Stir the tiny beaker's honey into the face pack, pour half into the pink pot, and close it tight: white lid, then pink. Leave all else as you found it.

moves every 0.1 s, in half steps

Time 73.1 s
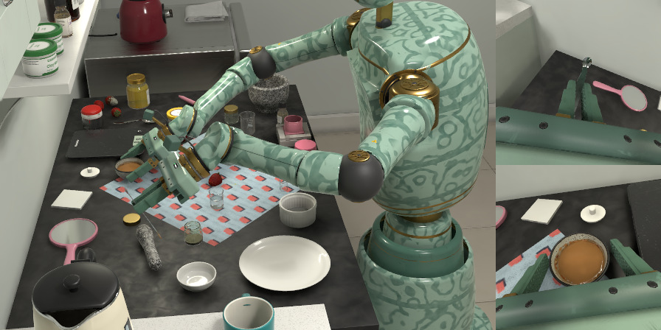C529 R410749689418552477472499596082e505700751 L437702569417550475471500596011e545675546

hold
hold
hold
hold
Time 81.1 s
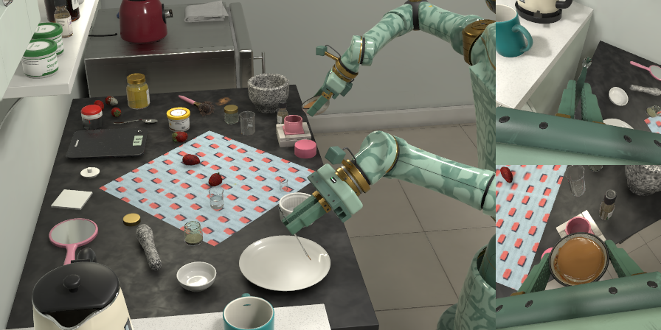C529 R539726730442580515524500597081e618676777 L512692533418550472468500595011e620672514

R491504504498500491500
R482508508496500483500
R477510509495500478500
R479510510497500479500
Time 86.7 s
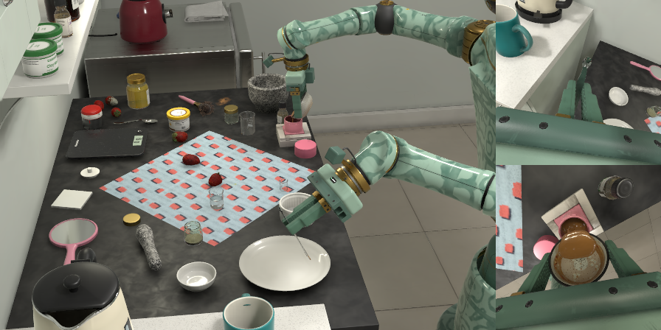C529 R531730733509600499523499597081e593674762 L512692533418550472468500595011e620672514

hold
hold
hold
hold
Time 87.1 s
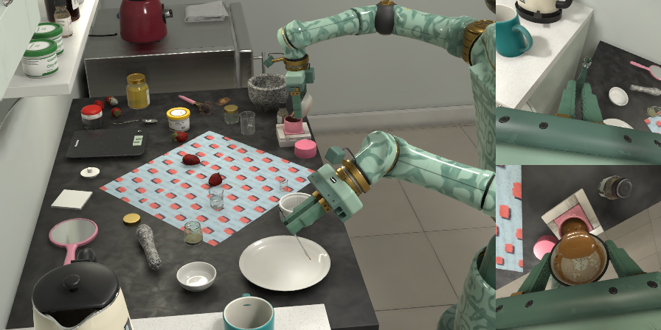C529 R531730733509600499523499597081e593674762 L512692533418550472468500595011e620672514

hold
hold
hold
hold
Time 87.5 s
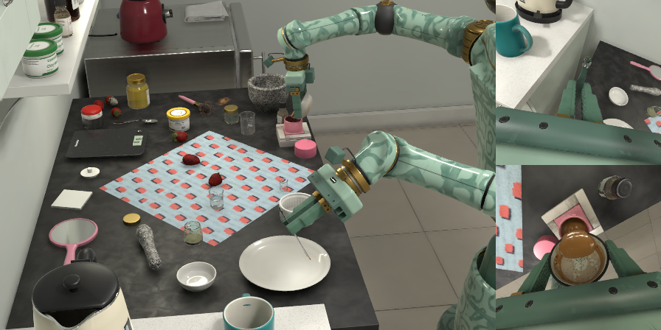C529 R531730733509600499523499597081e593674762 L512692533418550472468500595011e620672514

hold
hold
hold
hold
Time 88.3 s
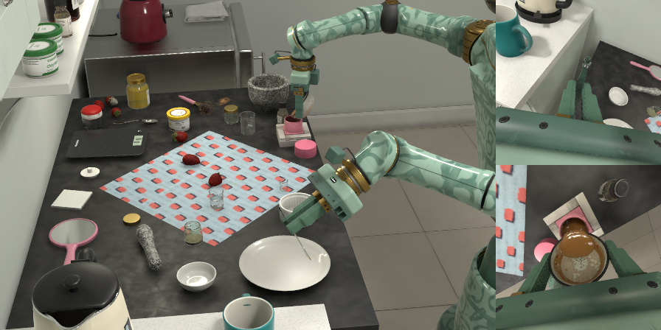C529 R532730733496600502524499597081e597674765 L512692533418550472468500595011e620672514

R504500499505500524500
R504500499503500521500
R504498499503500521500
R502498498504500519500
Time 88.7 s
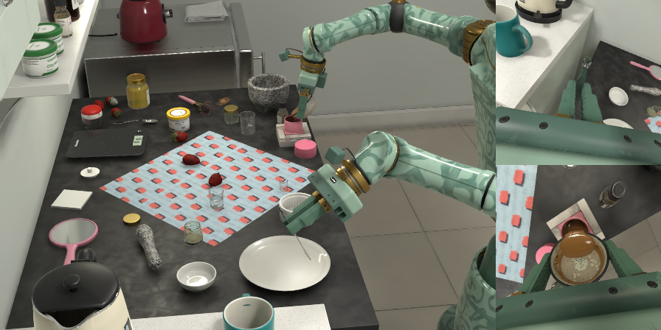C529 R532730733480598505524500597081e603675769 L512692533418550472468500595011e620672514

R502500500505500515500
R502500500503500513500
R502498498503500513500
R502496498503500513500
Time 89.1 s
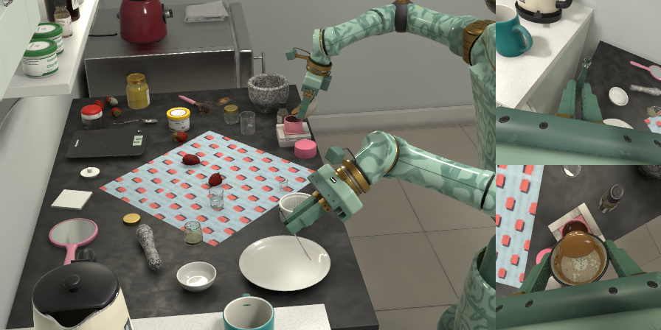C529 R533730733470595508524499597081e606676771 L512692533418550472468500595011e620672514

R502498498501498513500
R502500500502498511500
R502500500504500511500
R502498500504500511500
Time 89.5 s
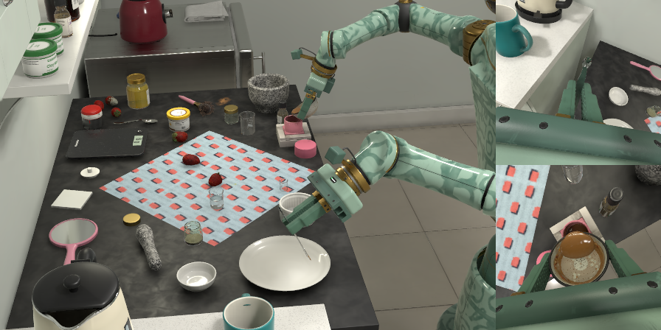C529 R533730732462592510524499597081e609676773 L512692533418550472468500595011e620672514

R502498500503500513500
R502498500503500513500
R502500500502500511500
R502500500502500511500
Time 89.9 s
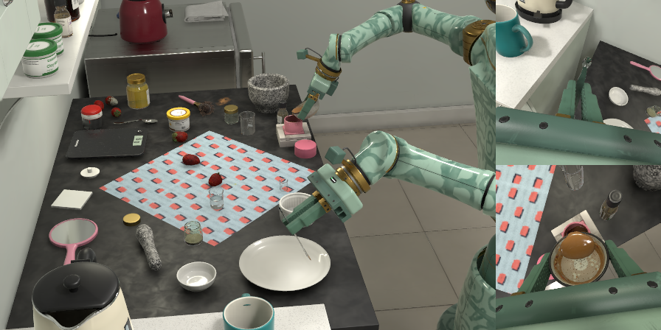C529 R533730733454588511524500597081e612677774 L512692533418550472468500595011e620672514

R502498500503500513500
R502498500503500513500
R500498500504500511500
R500498498502500511500
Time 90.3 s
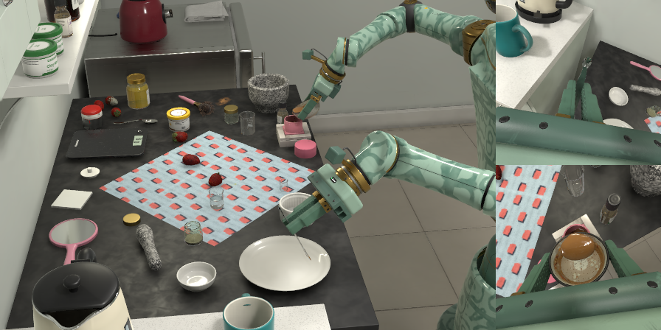C529 R533730733447584514524499597081e614677775 L512692533418550472468500595011e620672514

hold
hold
hold
hold
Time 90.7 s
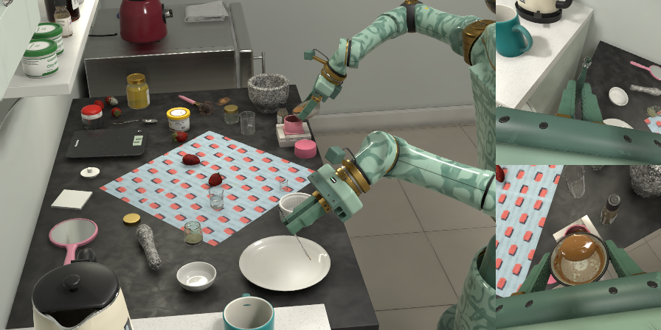C529 R533730732445583514524500597081e614677775 L512692533418550472468500595011e620672514

hold
hold
hold
hold
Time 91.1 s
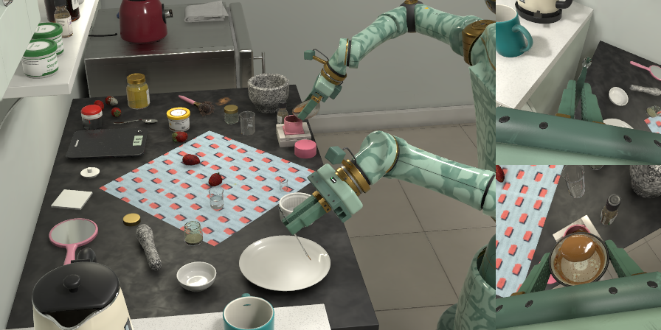C529 R533730733445583514524500597081e614677775 L512692533418550472468500595011e620672514

hold
hold
hold
hold
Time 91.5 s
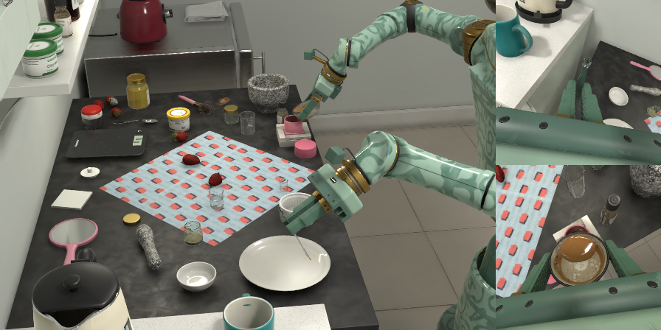C529 R533730732445583514524500597081e614677775 L512692533418550472468500595011e620672514

R500486500505500513500
R500470502507500524500
R502452500506500526500
R502442500504500519500
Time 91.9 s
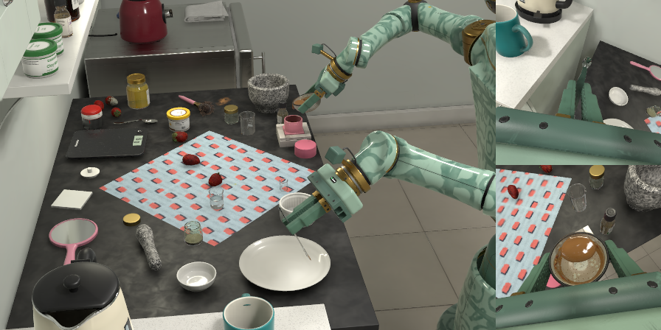C529 R533723733434573517524499597081e617677777 L512692533418550472468500595011e620672514

R500444500502500511500
R500454500
R500470500
hold
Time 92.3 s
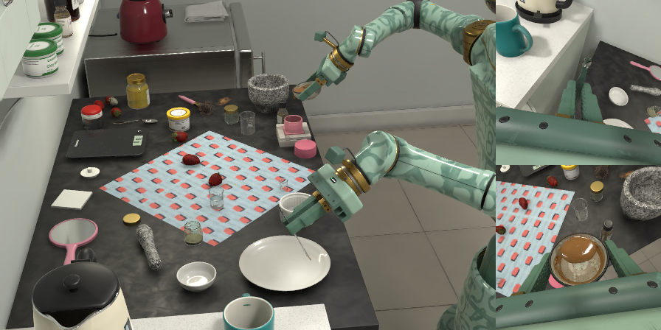C529 R533715733432571517524500597081e619675777 L512692533418550472468500595011e620672514

hold
hold
hold
hold
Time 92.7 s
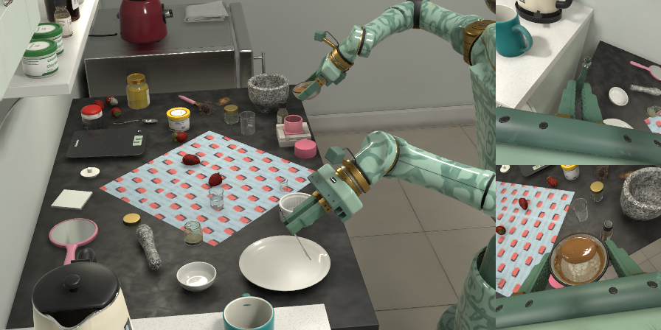C529 R533715733432571517524500597081e618675777 L512692533418550472468500595011e620672514

hold
B501499500
B504498500
B506497500
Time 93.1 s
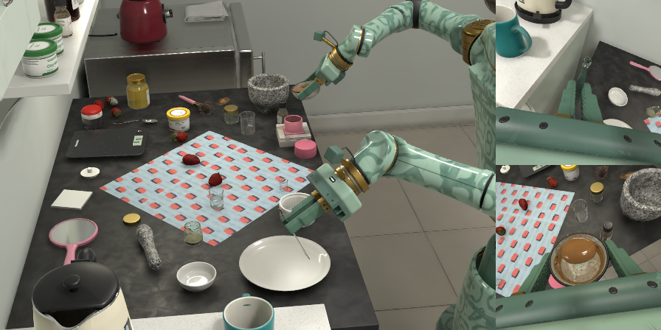C529 R532715733432571517524500597081e618675777 L511692534418550472468500595011e620672514

R500500500 B508496499
B510495499
B513494499
B515493499
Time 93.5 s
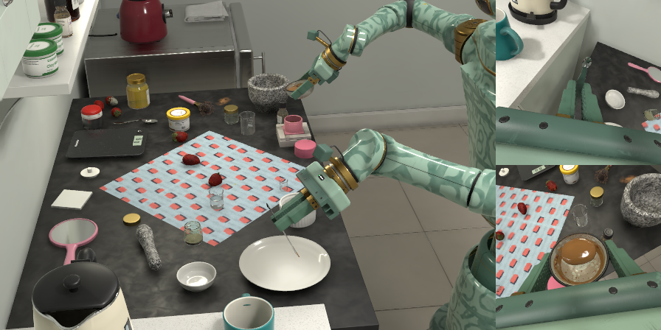C529 R527715735432571517524500597081e614675779 L505692536418550472468500595011e615672516

B516492499
B517491499
B519490499
B521490499
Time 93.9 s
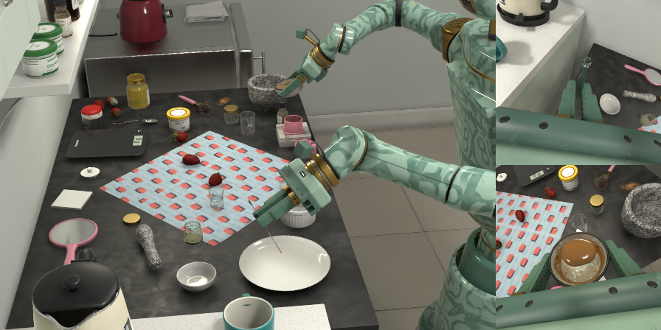C529 R519715739432571517524500597081e606675783 L497692540418550473469500595011e607672519

B522490499
B523489499
B524488498
B525487498
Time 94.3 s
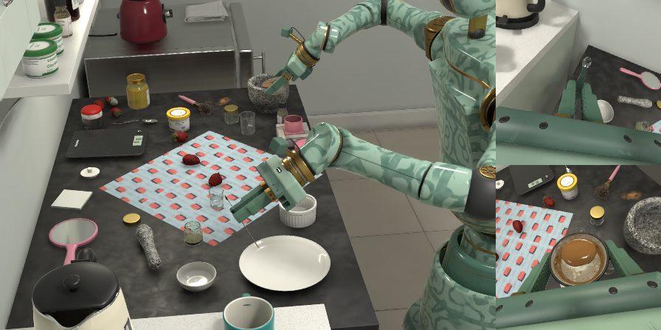C529 R509715744432571518525500597081e597675787 L486692545418550473469500595011e596672523

B526487498
B526487499
B526487499
B527487498
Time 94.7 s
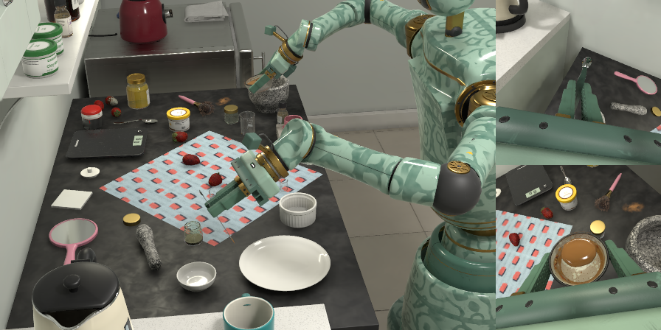C529 R498715749432571518525500597081e586675792 L474692550417550473470500595011e584672528

B527486498
B527486498
B526487499
B526488499
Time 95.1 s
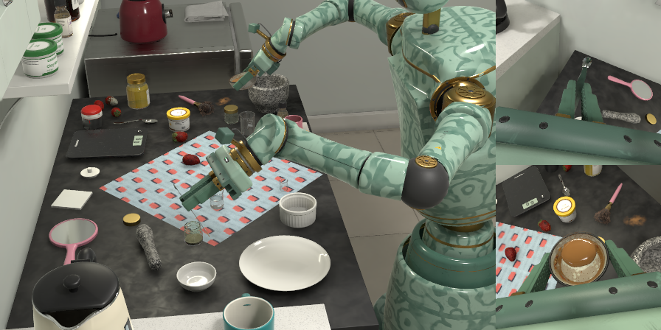C529 R487715755432571518526500597081e575675797 L462692556417550474470500595011e571672534

B525488498
B524488498
B523488499
B522489499
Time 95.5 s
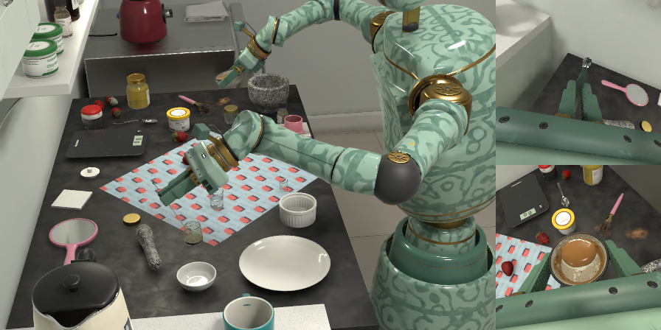C529 R477715760432571519526500597081e565675801 L451692561417550474470500595011e560672538

B521490499
B519490499
B517491499
B515492499
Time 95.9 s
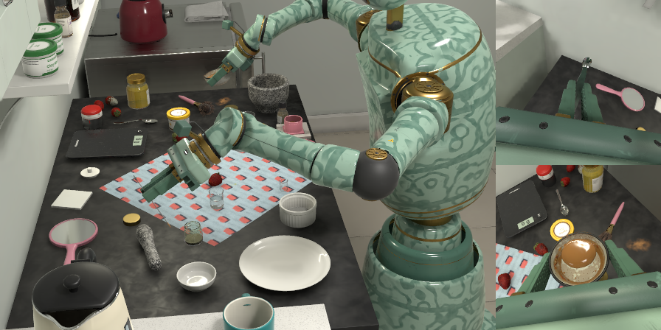C529 R469715764432571519527500596081e557675805 L442692565417550474471500596011e551672542

B514493499
B512494499
B510495499
B508496499
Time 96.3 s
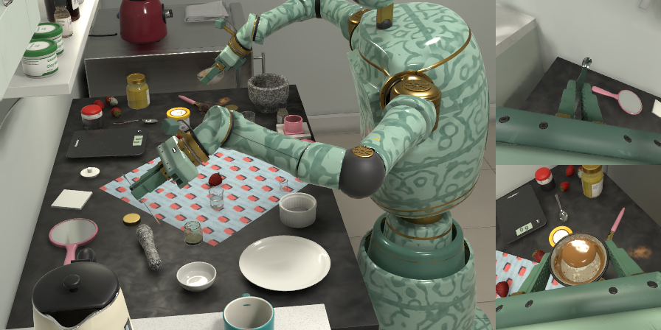C529 R464715766432571519527500596081e552675808 L437692568417550475471500596011e546672545

B506497500
B504498500
hold
hold
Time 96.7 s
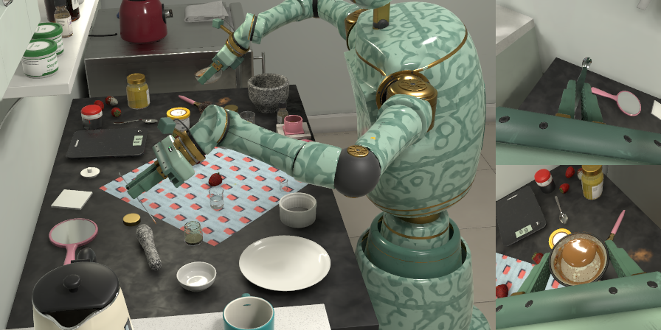C529 R463715767432571519527500596081e550675808 L436692568417550475471500596011e544672545

hold
hold
hold
R487506476500496502500
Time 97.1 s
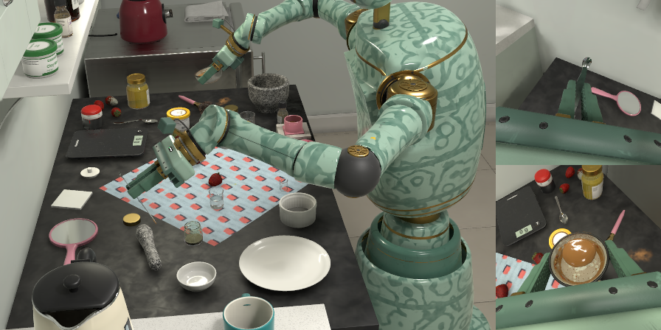C529 R462715766432571519527500596081e550675808 L436692568417550475471500596011e544672545

R470512452501490504500
R455520430501486506500
R447522420500484508500
R443524411500482508500
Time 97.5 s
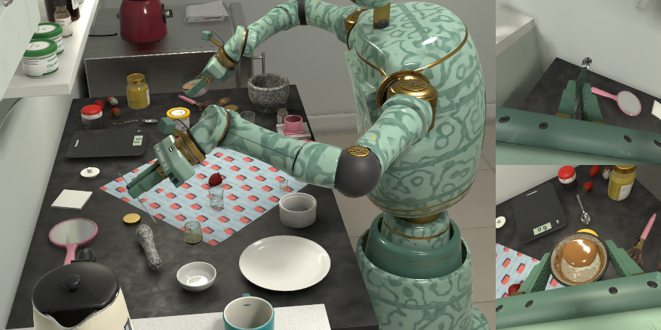C529 R452720751428568512517500599081e538679803 L436692568417550475471500596011e544672545

R441524408500480510500
R441526407500480510500
R441526407500480510500
R441524408500480508500e442520441
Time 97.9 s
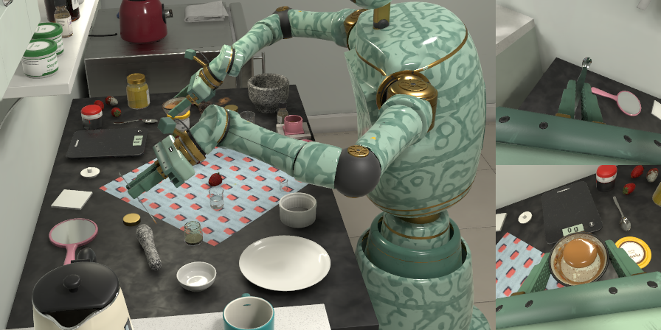C529 R439726732423563502503501600081e523685792 L436692568417550475471500596011e544672545

R441524407498480508500e444520438
R443522409498482510500e451522437
R443526407500482510500
R444524411500482510500
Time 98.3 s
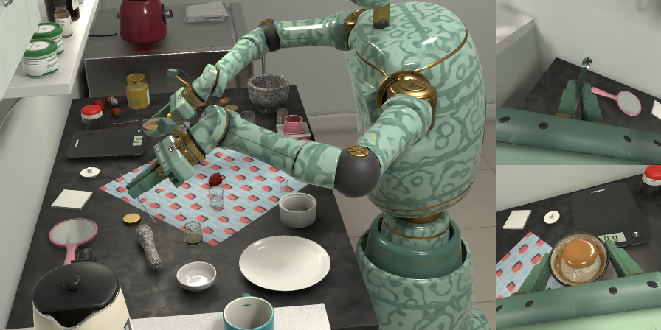C529 R426732712419559491490501599081e512690778 L436692568417550475471500596011e544672545

R447522416500482508500
R452520423500482508500
R456518430500484508500
R461520438498486508500
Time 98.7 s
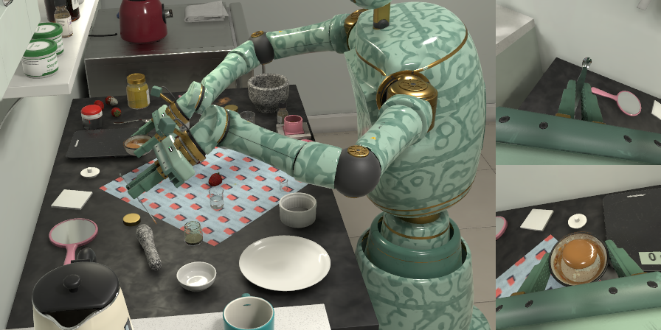C529 R415737696418554482478500598081e505694764 L436692568417550475471500596011e544672545

R467522445499488506500
R475526457501492504500
R482530469501494504500
R491534484
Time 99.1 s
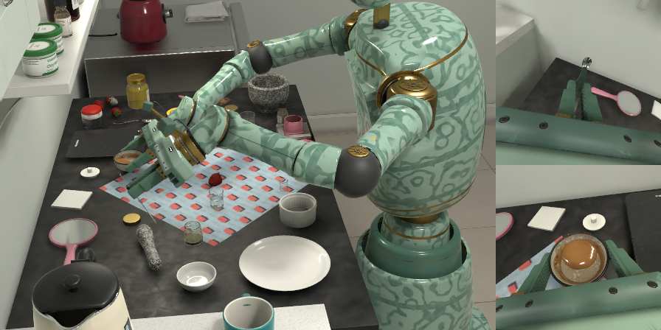C529 R410743688418552477472499596081e503697753 L436692568417550475471500596011e544672545

R497532495
R500526502
R502518502
R502508500
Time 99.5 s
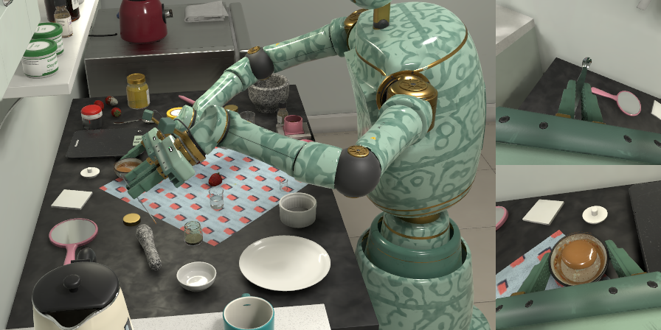C529 R410749688418552477472499596081e503700751 L436692568417550475471500596011e544672545

R502502500
hold
hold
hold
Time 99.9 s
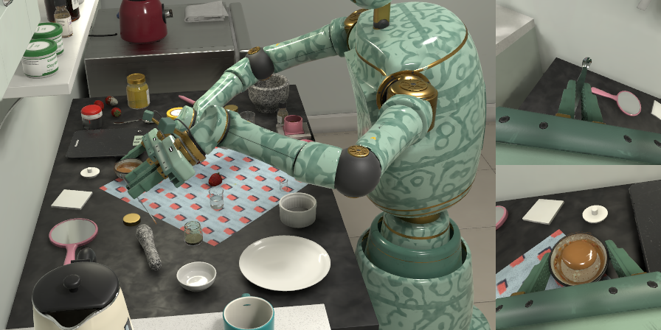C529 R410749688418552477472499596081e503701751 L436692568417550475471500596011e544672545

hold
R502500500500500500529
hold
hold
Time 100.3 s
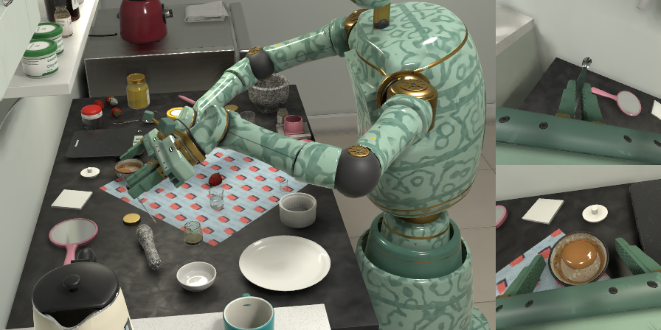C529 R410749688418552477472499596110e503701751 L436692568417550475471500596011e544672545

hold
hold
hold
R502492500
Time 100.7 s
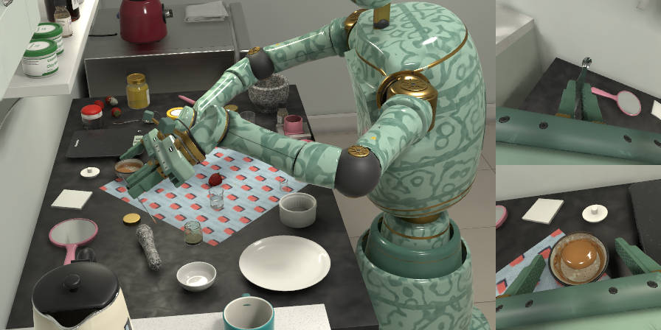C529 R410749688418552477472499596110e503701751 L436692568417550475471500596011e544672545

R511474505
R523452507
R531430509
R529416509
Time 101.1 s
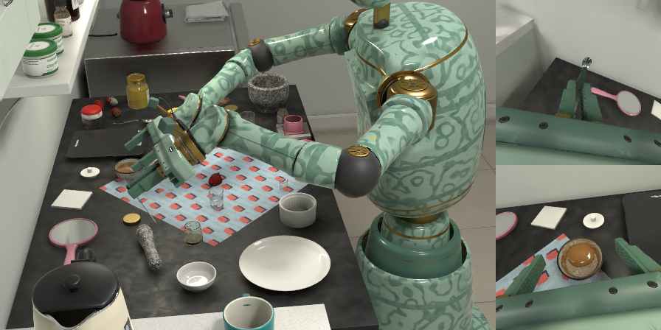C529 R415738689418552477473499596110e504697757 L436692568417550475471500596011e544672545

R523414507
R514420503
R506426501
R502434498
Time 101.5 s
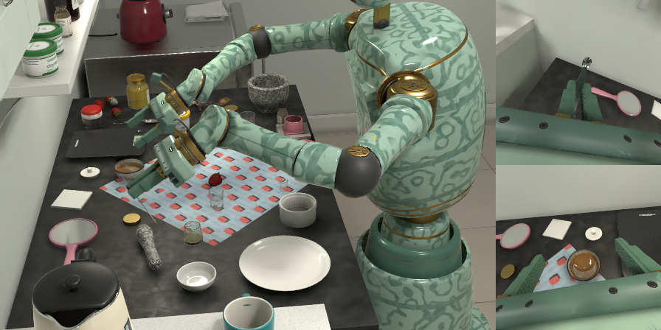C529 R417722690418552477472499596110e503689762 L436692568417550475471500596011e544672545

R500442500
R500454500
R500474500
hold
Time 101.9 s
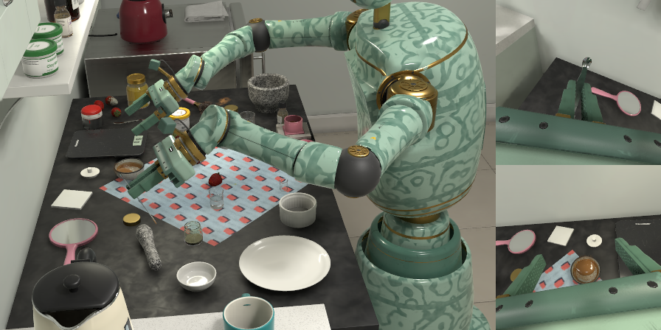C529 R417714690418552477472499596110e503684763 L436692568417550475471500596011e544672545

hold
hold
hold
hold
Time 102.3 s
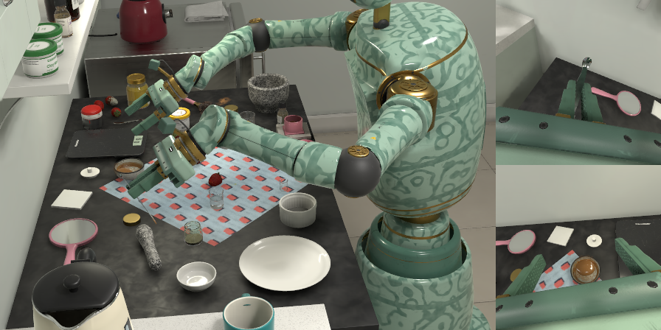C529 R417714690418552477472499596110e503684763 L436692568417550475471500596011e544672545

hold
R502498500 B500501494
B500504483
B499507472
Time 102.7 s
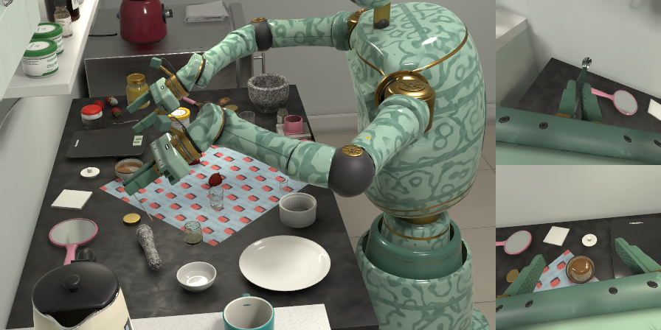C529 R418714695417552479475499597110e505684764 L432692573416550477474500597011e541672546

B499510460
B499512450
B499514440
B498516433
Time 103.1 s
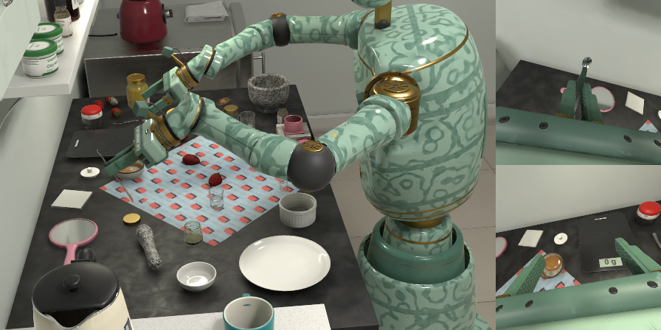C529 R424714719415552493491499600110e519684773 L419692596414550491490500599011e524672552

B498517427
B499518423
B499519421
B499519419
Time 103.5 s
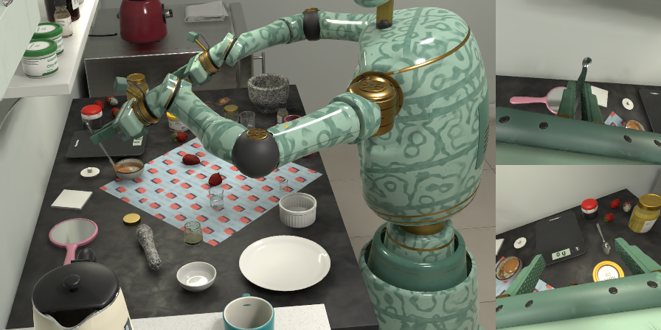C529 R439714751415552512514499599110e543684782 L406692632414550511512500599011e499672565

B499519421
B498518427
B498516431
B499514438
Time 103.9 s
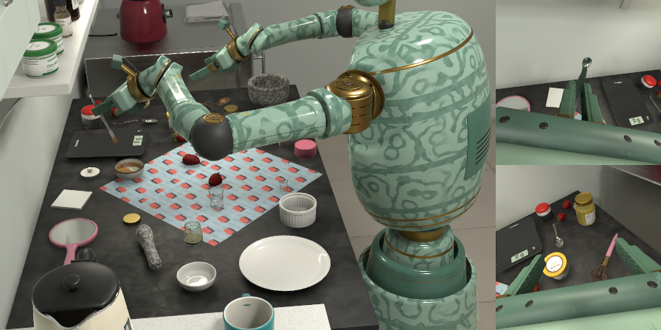C529 R460714778420552530534499594110e569684786 L403692668418550529533500594011e478672584

B499513447
B499511457
B499508468
B499504480
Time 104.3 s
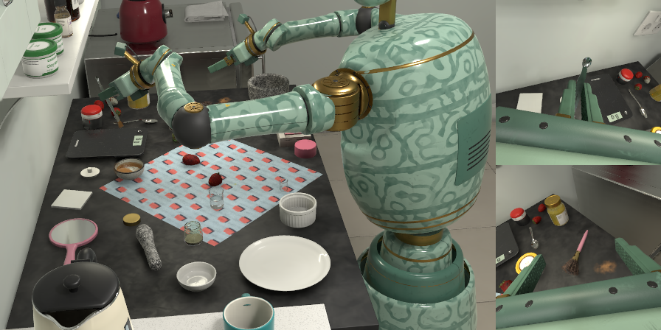C529 R473714790424552539545499589110e585684785 L404692688422550538544500590011e468672597

hold
hold
hold
hold
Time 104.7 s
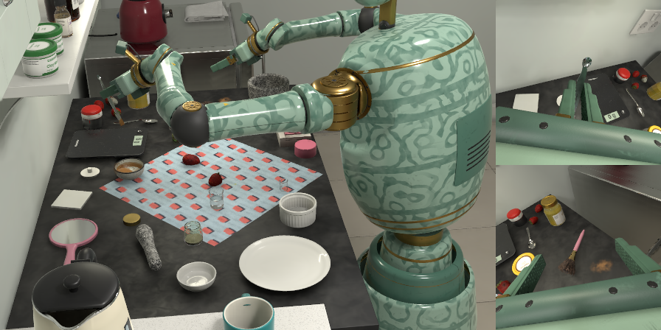C529 R474714791424552540546499589110e587684785 L404692689422550539545500589011e467672599

hold
L502508498504486493500
L504520499507472485500
L506528501510462482500
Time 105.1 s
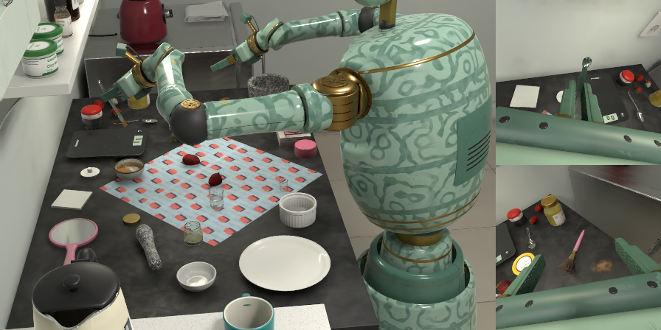C529 R474714791424552540546499589110e586684785 L404695689422554530533494594011e466672602

L508530500513456478500
L509534498514452476500
L510536500514450475500
L510538500514448475500
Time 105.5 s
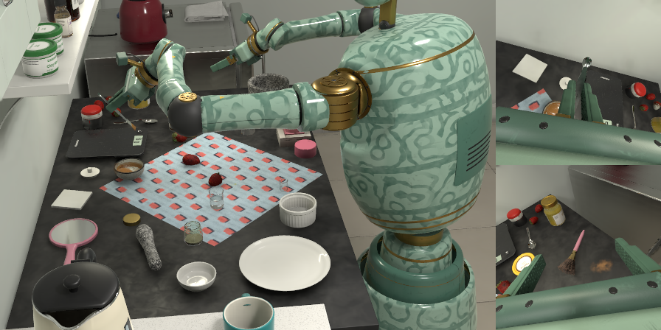C529 R474714791424552540546499589110e586684785 L406703689425566509496481598011e464673612

L512536501515448473500
L514536501515450473500
L514536501514448475500e500494555
L514536501514448475500e502494554
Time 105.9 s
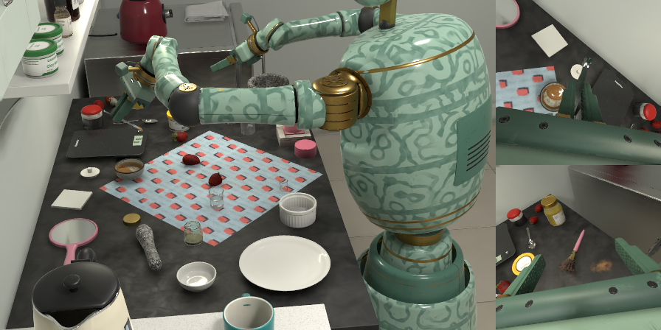C529 R474714791424552540546499589110e586684785 L408711690440579491455476586011e463673624

L514534503514450475500e503498550
L516536504514450475500e505502548
L515536506516452475500e504504544
L515532506516454477500
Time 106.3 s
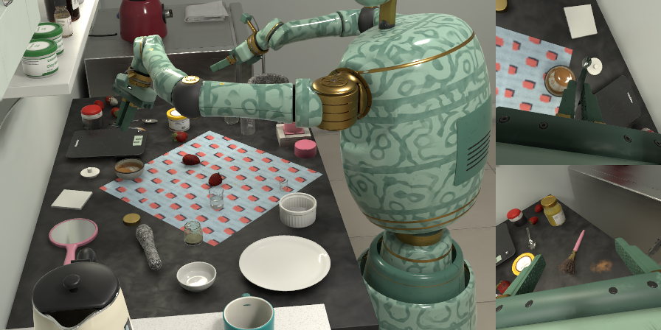C529 R474714791424552540546499589110e586684785 L411719691462591482424480561011e464673635

L514530503513456478500
L513526505511460480500
L513524505510464482500
L511520505510468484500
